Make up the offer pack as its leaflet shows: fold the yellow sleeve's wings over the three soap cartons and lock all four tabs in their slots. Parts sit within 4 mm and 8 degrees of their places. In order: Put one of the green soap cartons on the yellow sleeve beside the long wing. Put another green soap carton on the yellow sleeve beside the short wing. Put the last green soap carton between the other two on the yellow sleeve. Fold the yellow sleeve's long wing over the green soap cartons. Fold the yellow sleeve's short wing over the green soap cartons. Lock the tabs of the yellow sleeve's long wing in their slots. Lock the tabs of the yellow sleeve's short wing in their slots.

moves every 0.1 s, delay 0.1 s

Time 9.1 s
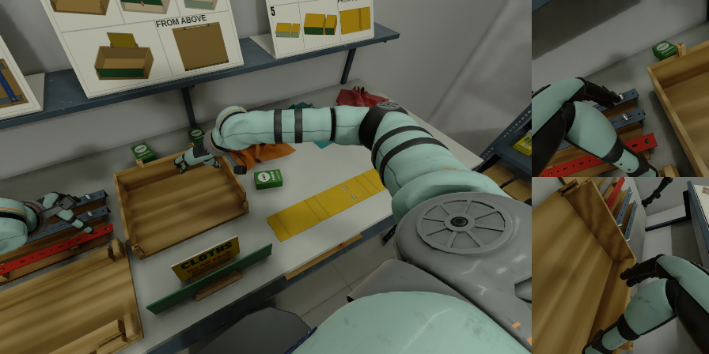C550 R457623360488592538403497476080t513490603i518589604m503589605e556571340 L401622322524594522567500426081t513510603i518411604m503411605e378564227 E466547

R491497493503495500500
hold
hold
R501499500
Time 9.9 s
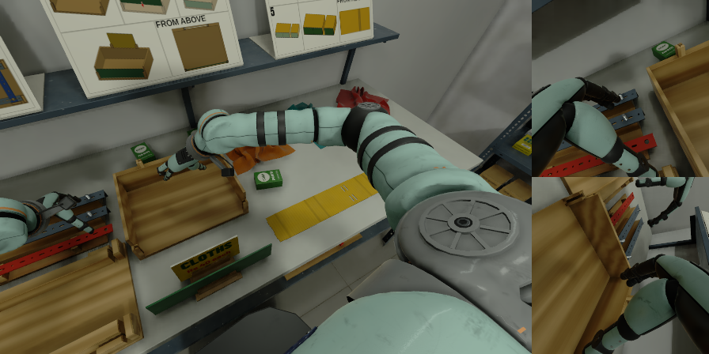C550 R451623357485589542406500466080t513490603i518589604m503589605e551571341 L401622323524594523567501425081t513510603i518411604m503411605e378564229 E466547

B526465480
B527464479
B523469482
R499496494 B515480488
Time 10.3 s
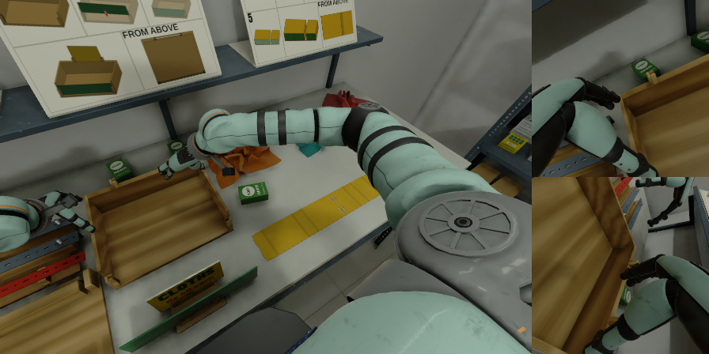C550 R451623357485590542406500466080t513490603i518589604m503589605e550571339 L401623323524595522567500425081t513510603i518411604m503411605e378564227 E466547

hold
hold
hold
hold
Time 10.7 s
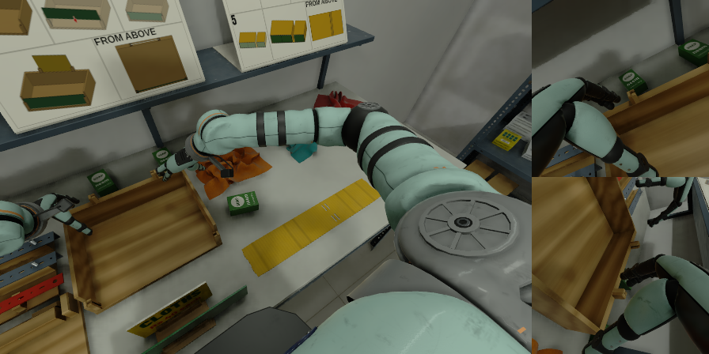C550 R450623355484589542406500466080t513490603i518589604m503589605e550571339 L400622321524594522567501426081t513510603i518411604m503411605e377564225 E466547

hold
hold
hold
hold
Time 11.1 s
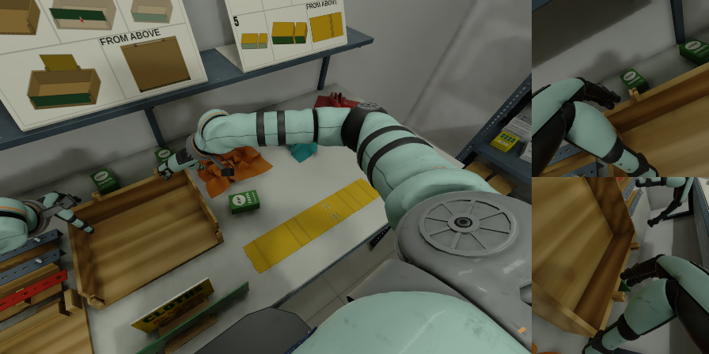C550 R451623357485590542406500466080t513490603i518589604m503589605e550571340 L401622322524594522567500425081t513510603i518411604m503411605e378564227 E466547

hold
hold
hold
L501498501
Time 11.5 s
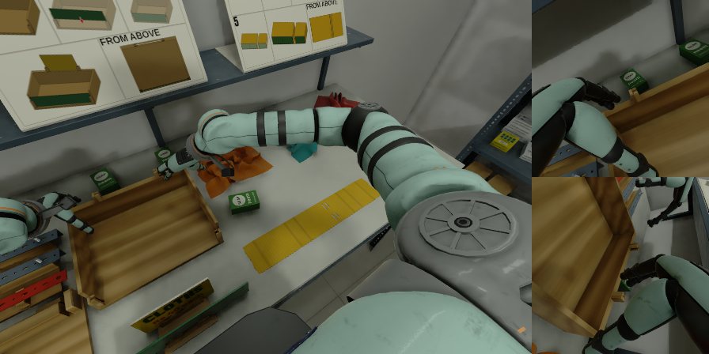C550 R451623357485589542406500466080t513490603i518589604m503589605e551571341 L401622323524594522567501425081t513510603i518411604m503411605e378564228 E466547

R501498500e499502501 Le499502501
Re500503502 Le498503501
Re500504503 Le497504501
Re499504504 Le497504501
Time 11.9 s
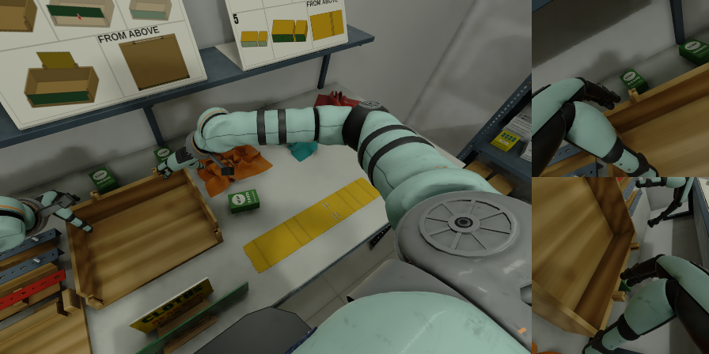C550 R451622356485589542406500466080t513490603i518589604m503589605e551571340 L401621322524594522567500425081t513510603i518411604m503411605e378563227 E466547

Re499506504 Le497505501
Re500507505 L501497499e496506501
R501497500e500507505 Le496507501
R500497499e500508506 Le495508502
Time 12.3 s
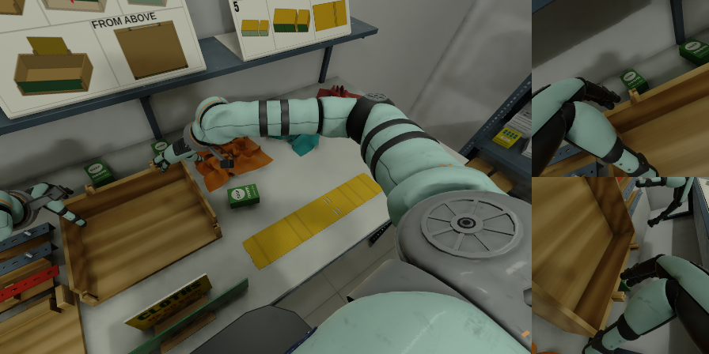C551 R452616354485589542406500466080t513490603i518589604m503589605e553567340 L402615320524594522567500425081t513510603i518411604m503411605e377560226 E466547

Re500508506 Le495507502
Re500509507 Le495509502
Re500509507 Le495509502
Re500510507 Le494509503
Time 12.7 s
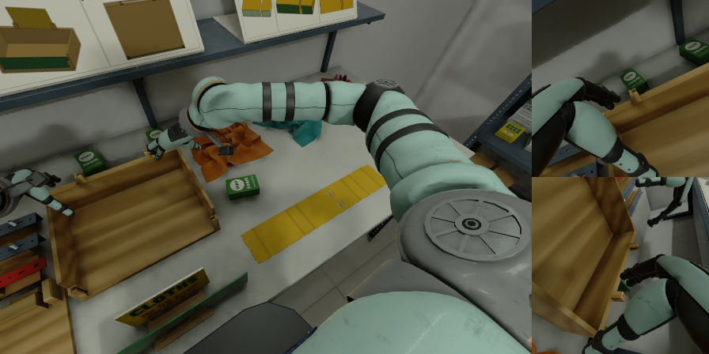C552 R454607351485589542406500466080t513490603i518589604m503589605e555562340 L404607317524594522567501425081t513510603i518411604m503411605e377555223 E466547

R501497499e499510507 Le494509503
Re499510507 Le495510503
Re499510507 Le495510503
Re498510507 L500497499e495510503
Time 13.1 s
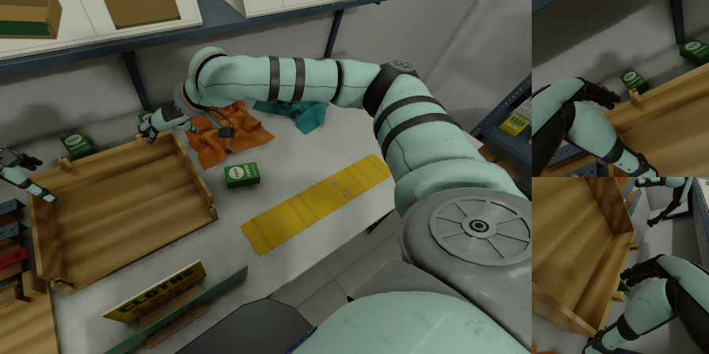C554 R457597347485589542406500466080t513490603i518589604m503589605e558556338 L407596313524594522566501425081t513510603i518411604m503411605e377549220 E466547

Re498511507 Le495511504
Re498511507 Le495511504
Re497511507 Le495511504
Re497511507 Le495511504
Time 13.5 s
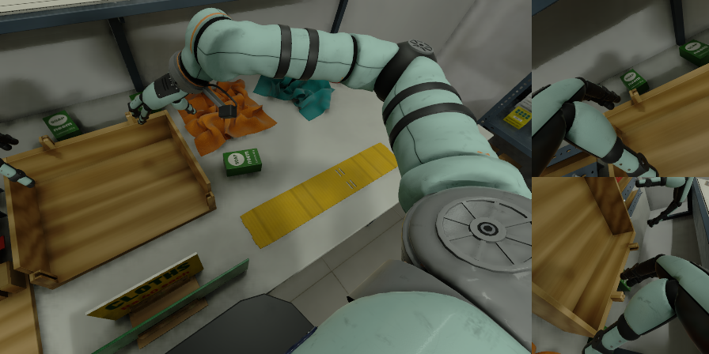C556 R461586343485589542406500467080t513490603i518589604m503589605e562550337 L411585309524594522566501425081t513510603i518411604m503411605e378543216 E466547

Re497511507 Le495512505
Re496512507 L501499499e495513505
R500499499e496513507 Le496513505
Re496512507 Le496512505
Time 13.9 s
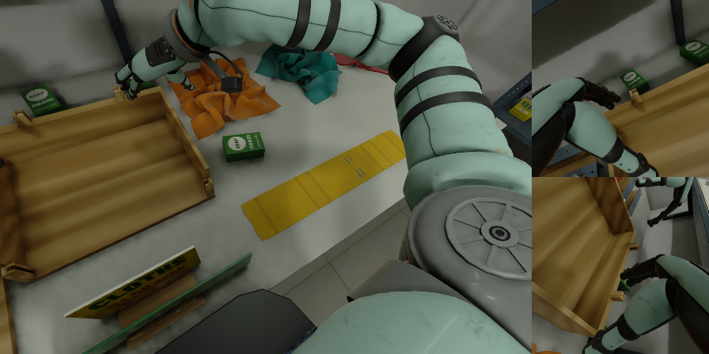C558 R465575338485589542406500467080t513490603i518589604m503589605e565543334 L414574304524594522566501425081t513510603i518411604m503411605e379536213 E466547

Re496513507 Le496513505
R501499499e496513507 L501499499e496513505
Re496510506 L500499499e497511505
Re496509505 L500500499e497510505
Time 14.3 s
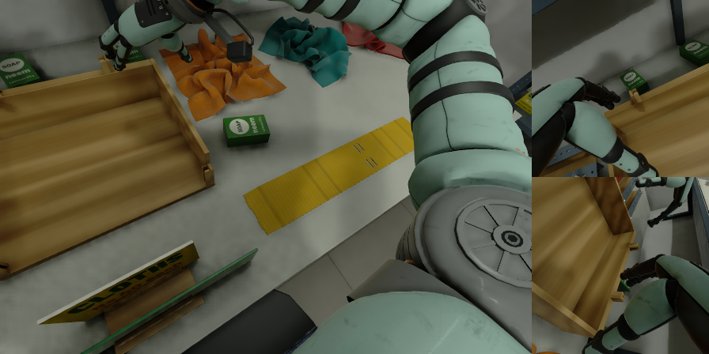C560 R469564332485589542405500468080t513490603i518589604m503589605e568537331 L418563299525594522565501424081t513510603i518411604m503411605e381530210 E466547

R500499499 Le498509504
hold
R501500499e497506502 Le499504503
L501501499
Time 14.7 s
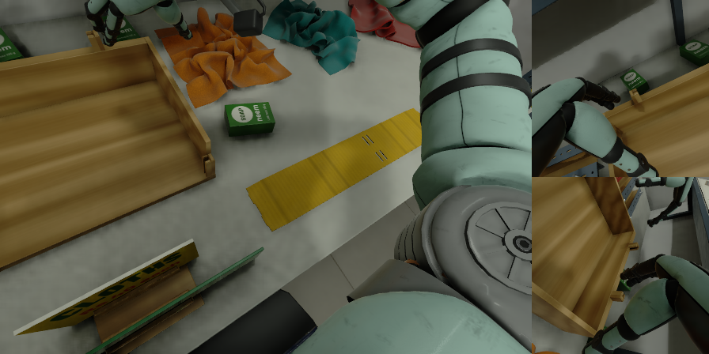C562 R471557330485589542405500468080t513490603i518589604m503589605e570533329 L420557297525594522565501424081t513510603i518411604m503411605e382526208 E466547

hold
L500499500
hold
hold
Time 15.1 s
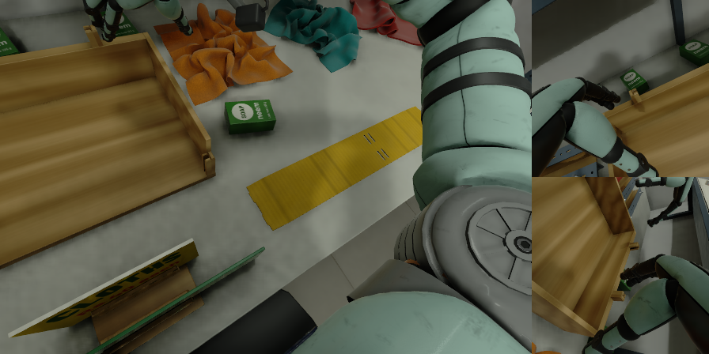C562 R472556329486589542405500468080t513490603i518589604m503589605e570533328 L421555296525594522565501424081t513510603i518411604m503411605e382525208 E466547

hold
E504497
R500499499 E524485
E555466
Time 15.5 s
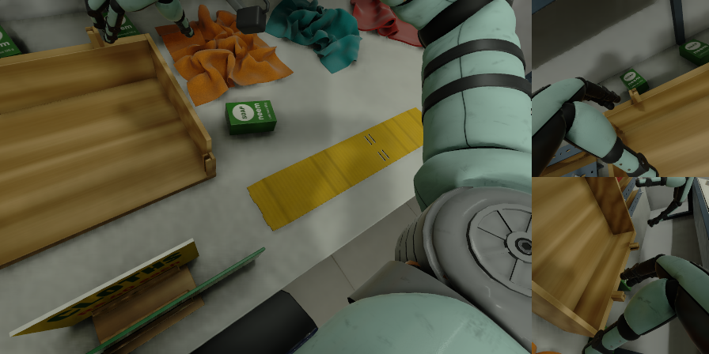C562 R473556329486589542405500469080t513490603i518589604m503589605e571533328 L421556297525594521564501423081t513510603i518411604m503411605e381525209 E466547

E586446
E604434
E603435
E583448
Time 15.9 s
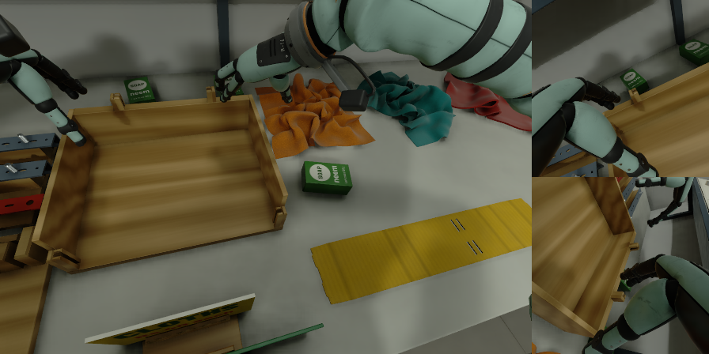C553 R508559329501589545400500503080t513490603i518589604m503589605e600536295 L449559316531594512534501406081t513510603i518411604m503411605e382528247 E487534

hold
hold
hold
hold
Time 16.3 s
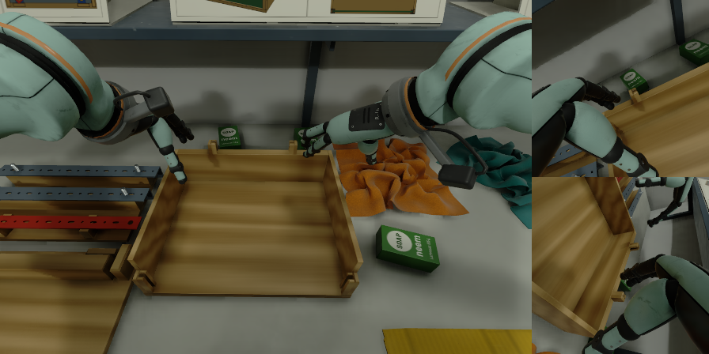C545 R530562323511589543403500524080t513490603i518589604m503589605e612538270 L469561323532594505514500401081t513510603i518411604m503411605e389531270 E500526

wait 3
Li500499500
Lt500504499i500495498m500498499
Lt499511495i500488494m500491496
Lt500516490i500483489m500486491
Lt500516488i500484489m500485490
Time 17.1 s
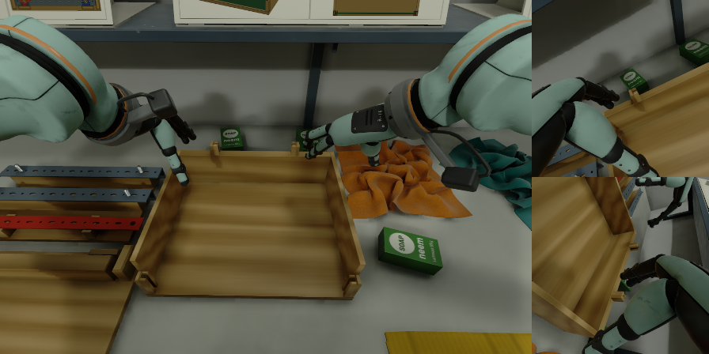C545 R530562323511589543403500525080t513490603i518589604m503589605e612538270 L470561323532594505513500401081t512514602i518406602m503408604e389531270 E500526

Lt500511490i500489490
Lm500492493
Li500497495
hold
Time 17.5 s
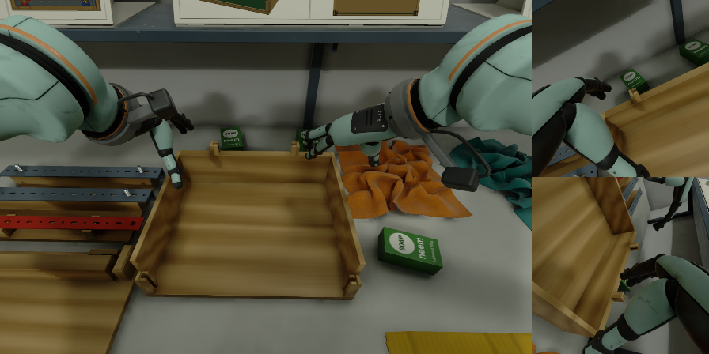C545 R530562323511589543403500525080t513490603i518589604m503589605e612538270 L470561323532594505513500401081t512530590i518392592m503392594e389531270 E500526

R501500503501499500500t500503501i500497501m500496500 L500498501501500500500t500497503i500505504m500505504
R504504515505497500500t500505501i500495501m500495500 L501497508506500500500t500491507i500510508m500510508
R507508527508496500500m500495500 L502496516510500499500t501493507i500501501m501500500
R509511536508495500500t500507502i500494501 L503497522512500499500t500490506i500505502m500502500
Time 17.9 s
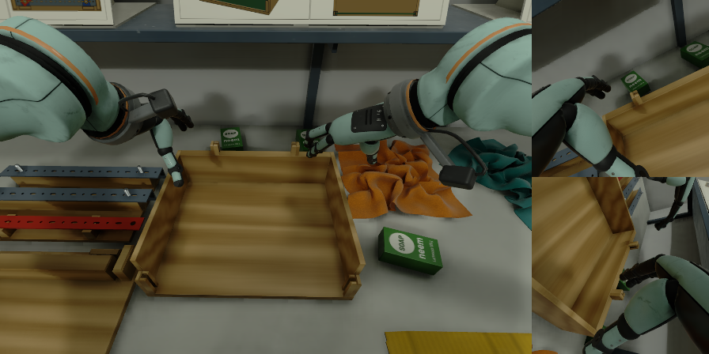C545 R531563326510588546403499523080t513492604i518586605m503586605e613540270 L470561325533594508513504401081t512528592i518395594m503395595e389532271 E500526

R509513539508493500500t500501500i500499500 L503498527514499499500t500503499i500504503m500503503
R508514540508493500500 L503498531515499498500t500502499i500504503m500504504
R507515539507494500500 L504498534514500498500t500501499i500502502m500504503
R504518538505494500500i500501500 L503498537512500498500t500498501m500503502
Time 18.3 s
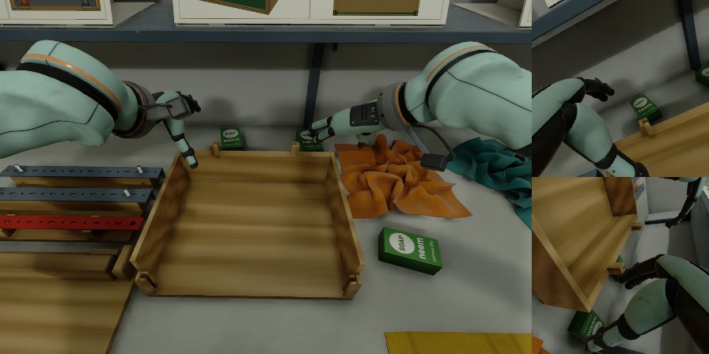C545 R535569343505582556401497513074t513496605i518583606m503584605e610549272 L471560337534590526514523404081t513524596i518400597m504398598e391537274 E500526

R501522537503493500500 L503499539510499498500t500495503i500502501m500502501
R498524536501493499500 L503499539507499498500t501484507i500512505m500507503
R494524535500494499500 L503499539504499498500t500499501i500500501m500500501
R489520536499494500500 L503501539501499498500t500504498i500497499m500499500
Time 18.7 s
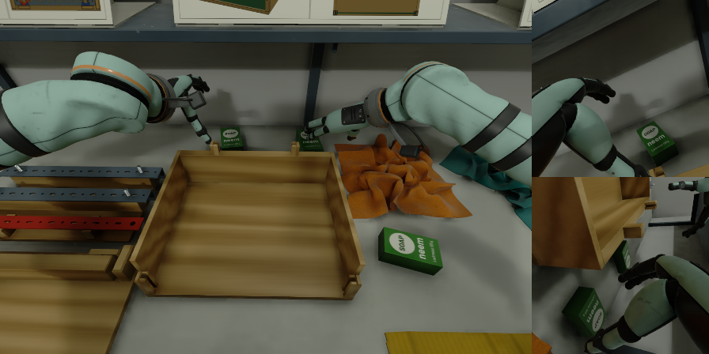C545 R535579360499580559400497503076t513495604i518584606m503584605e602557279 L473560355536585538515535407081t513518599i518404599m504402600e396543279 E500526

R487515535497494500500 L504507536498500498500t500507497e523506515
R487506533497494500500 L504519530495500498500m500499499e523507514
R489499525497496500500 L504528523493499498500
R493496511 L504532518490499499500
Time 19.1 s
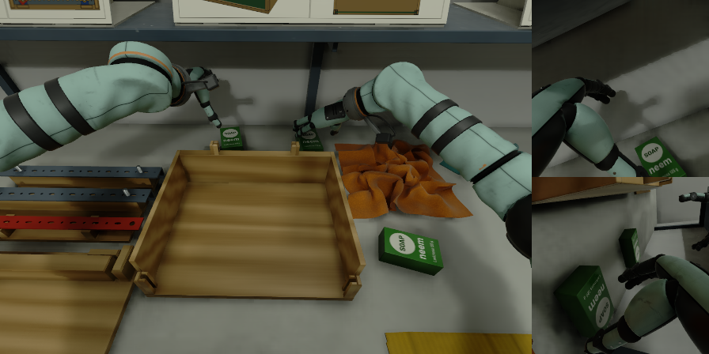C545 R531586376493583555400497493076t513495604i518584606m503584605e582559288 L475565370538586535516531406081t513521598i518401599m504401600e405546284 E500526

R497496501500500500500 L504532515488499499500
L505528513487499499500
L504524512487499499500
L503519511488500499500
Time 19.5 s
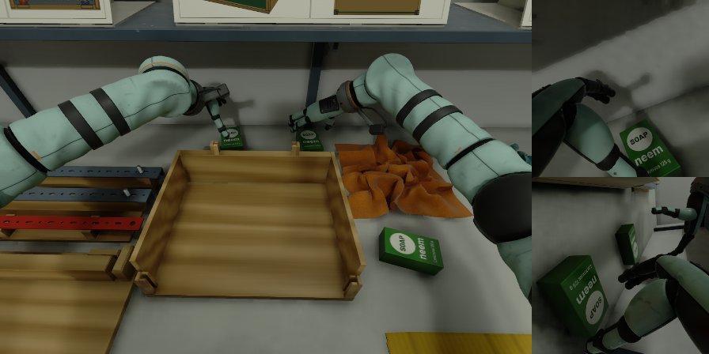C545 R529586379492584554400496491076t513495604i518584606m503584605e575557291 L477579378540590519517513402081t513521598i518401598m504400599e415550289 E500526

L502513507491500500500
L501505502
L500500499
hold
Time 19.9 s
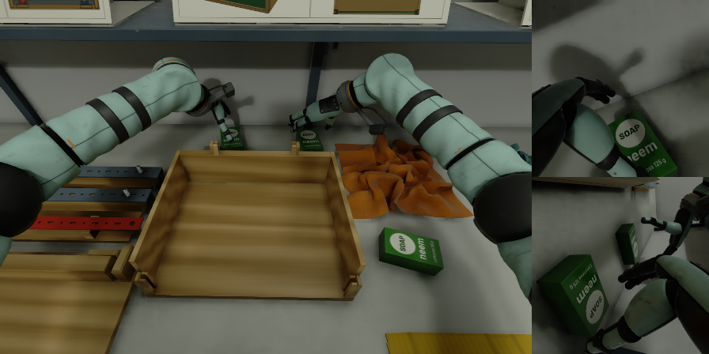C545 R529586379492584554400496492076t513495604i518584606m503584605e575556290 L478586381540591507517500402081t513521598i518401598m504400599e424551291 E500526

hold
hold
hold
R500497497 L501497498
R500496496
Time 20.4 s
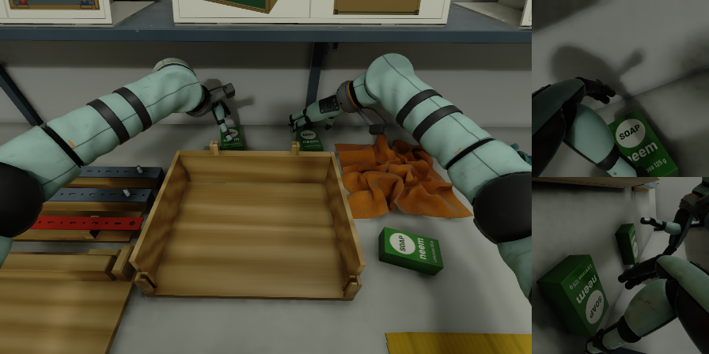C545 R529586379492584554400496492076t513495604i518584606m503584605e575556290 L478586381540591508518500402081t513521598i518401598m504400599e424551291 E500526

hold
hold
hold
R500506495 L500507495499500499500
R501513492 L500516493
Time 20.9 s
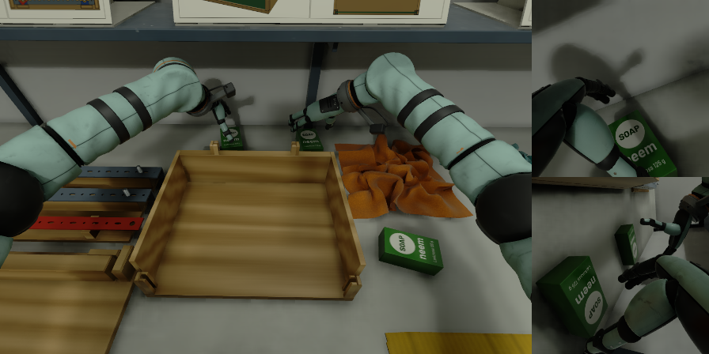C545 R529585379492584554400496492076t513495604i518584606m503584605e576556290 L478586381540591508518500402081t513521598i518401598m504400599e424551291 E500526

R501517494 L500518495
R500517497 L500515497
R500514498 L500508498
R500511498
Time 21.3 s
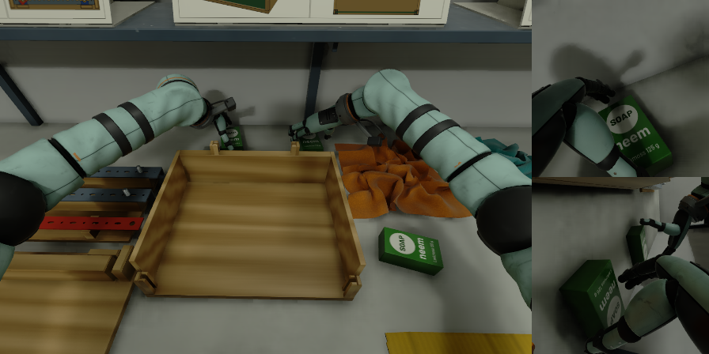C545 R529592378492584554400496492076t513495604i518584606m503584605e578561289 L478593380541591507518499402081t513521598i518401598m504400599e423555291 E500526

R500506497
hold
hold
hold
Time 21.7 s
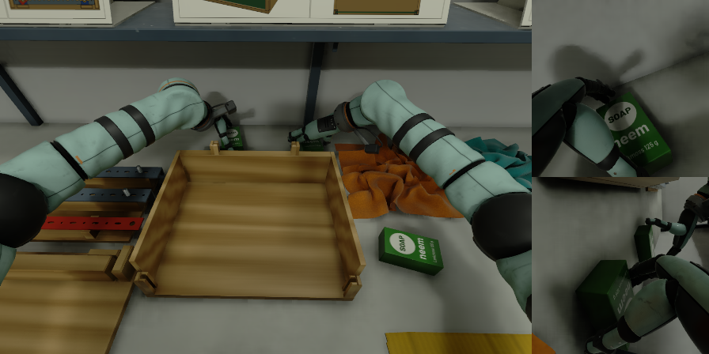C545 R529596378492584554400496492076t513495604i518584606m503584605e578563289 L478594380541591507518499402081t513521598i518401598m504400599e423556291 E500526

Rt500506500i500495500m500494500 L500499498t500494503i500507504m500505504
Rt500511500i500490500m500489500 Lt500489506i500512507m500511506
Rt500512500i500490500m500488500 Lt500489505i500513506m500513505
Rt500511500i500490500m500488500 Li500511503m500512502
Rt500505500i500490500m500495500 Lt500499500i500499499m500504500
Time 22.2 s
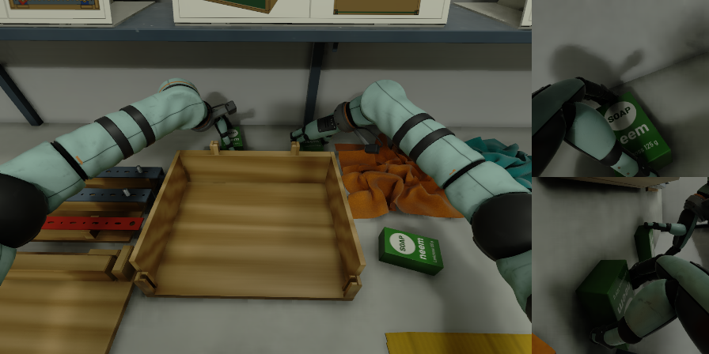C545 R529596378492584554400496492054t513506605i518573606m503573605e578563289 L478594380541591507518499402081t513512602i518411604m504412605e423556291 E500526

Rt500505500i500497500m500501500 Lt500495502i500499500m500500501
Rt500504500i500501500m500499500 Lt500488503i500502501m500502501
R500498498t500511499i500497499m500496499 Lt500481504i500510503m500506501
Rt501517498i500491499m500493499 Lt500481503i500512503m500508500
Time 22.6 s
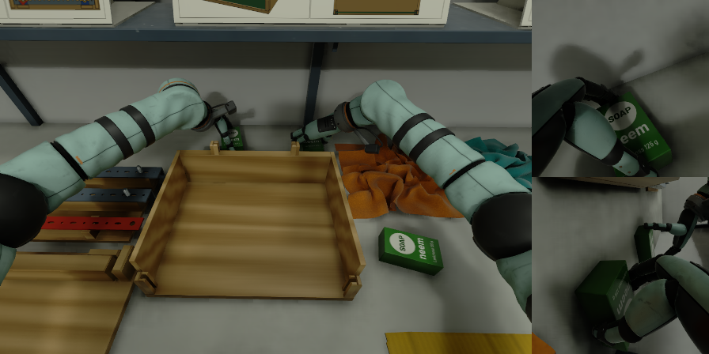C545 R529596378492584554400496492049t513509605i518571606m503571605e578563289 L478594380541591507518499402081t513510603i518410604m504412605e423556291 E500526

Rt501518498i500489499m500493499 Lt500480504i499515504m500512500
R500492495502500500500t501519497i499488499m500491499 L499497499
R500481489504500500500 L499494498
R501471482508501500500 L497486495502500500500t500478504i499513503m500509500
R501465475512501500500e536494487 L492475490504501500500
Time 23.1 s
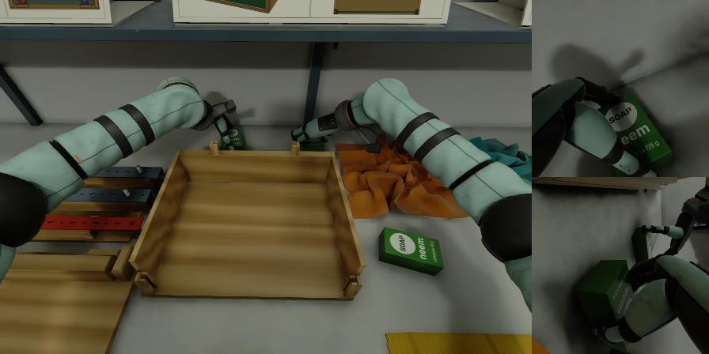C545 R529593376493582556400497492047t513510605i517569605m503570605e582563287 L478594380541591507518499402081t513511603i518412604m503413605e423555291 E500526

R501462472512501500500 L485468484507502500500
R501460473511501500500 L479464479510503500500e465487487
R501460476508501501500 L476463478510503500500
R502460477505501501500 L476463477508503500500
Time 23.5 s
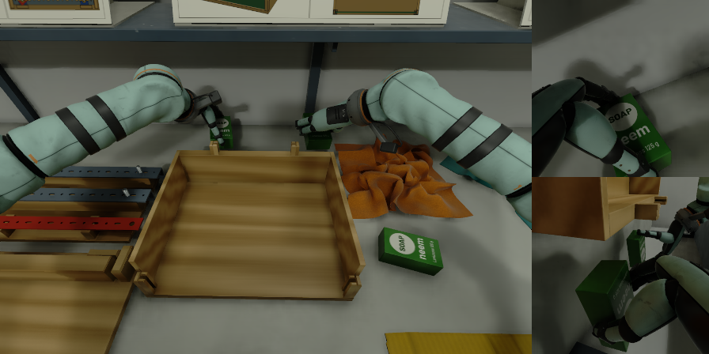C545 R530577366495571570400499494046t513510605i517569605m503570605e598559281 L472582375540590515515510402081t513511603i518412604m503413605e410551287 E500526

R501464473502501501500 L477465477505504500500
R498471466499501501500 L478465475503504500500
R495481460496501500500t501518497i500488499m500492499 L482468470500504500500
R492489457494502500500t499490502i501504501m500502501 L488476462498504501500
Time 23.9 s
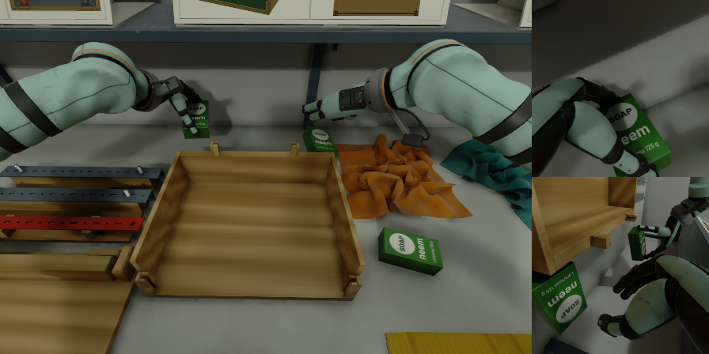C545 R530563354495568573400498495025t514524603i517561605m503563604e606552276 L462567365541588522511519402081t513511603i518412604m503413605e396545278 E500526

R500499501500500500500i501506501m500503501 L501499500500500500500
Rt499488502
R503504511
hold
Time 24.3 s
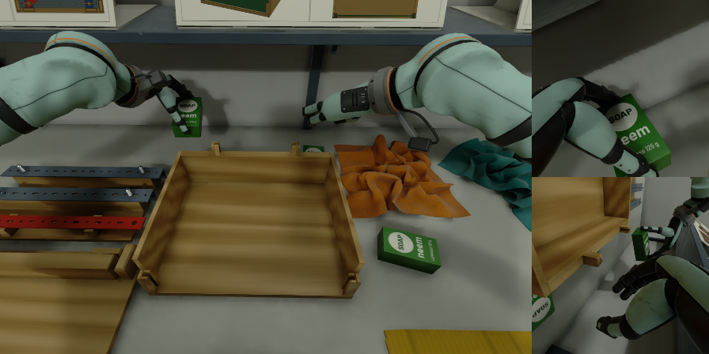C545 R529562351496570572400498496035t513516605i518564605m503564605e607551276 L461565363541589521509519402081t513511603i518412604m503413605e394544277 E500526

hold
R502503505499502501500 L497491486500501500500
R505512516497504501500t500494500i500506500m500506500 L495489476499502501500
R506517519495505501500t500489500i500511500m500511500 L495490470498502501500t500479504m501510501
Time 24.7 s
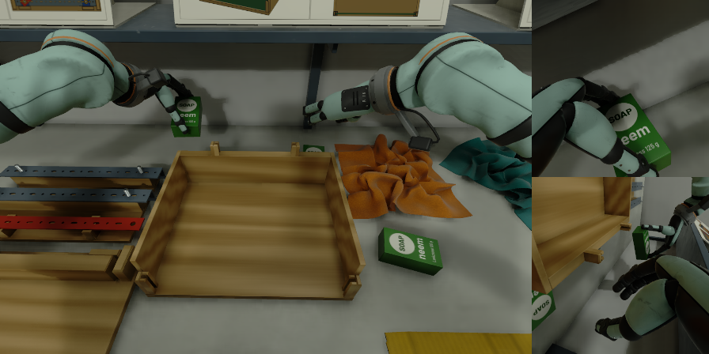C545 R530563352496570571400497497037t513514605i518564605m503564605e607551276 L460563360541589521509519402081t513511603i518412604m503413605e392543275 E500526

R505518516493505502500t500484500i500516500m500516500 L496491465497503500500
R503517512492505502500t500486500i500514500m500514500 L497494462495503500500
R501516508492504501500 L499498461493503501500
R499516505491504501500 L500500461492503501500
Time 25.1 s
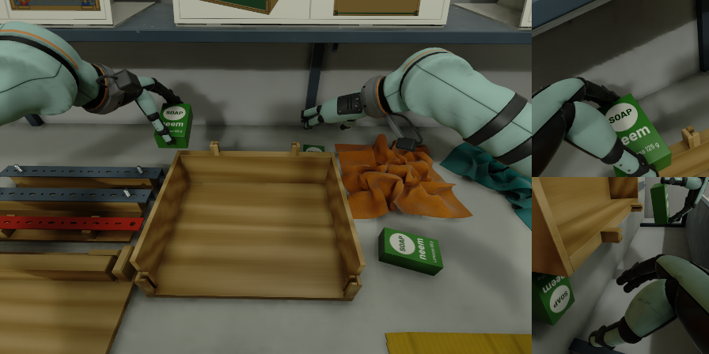C545 R532571359499577564400495505068t513499605i518581606m503580606e603554278 L458561346541590516505515401081t513511603i518412605m503413605e385539267 E500526

R498516503491504501500 L500500462492503500500
R496514502491503501500 L500500467492503500500
R495512501491503501500 L500500473493502500500
R495510500492503501500 L501499484
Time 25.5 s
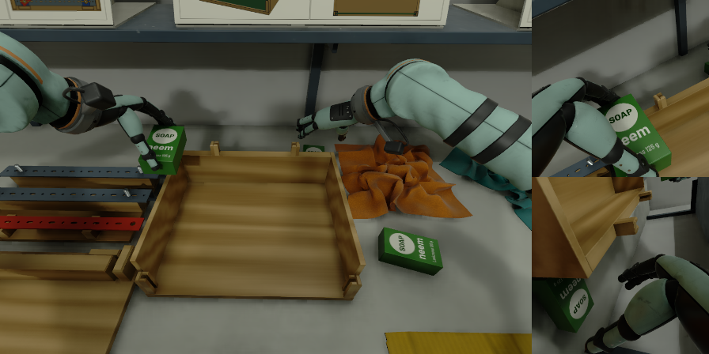C545 R531578361501584554401494510075t513495605i518584606m503583605e599556281 L458561332541591506502506400081t513511603i518412605m503413605e380535261 E500526

R496508500493502501500 L501498494498501500500
R498505499496501500500
hold
hold
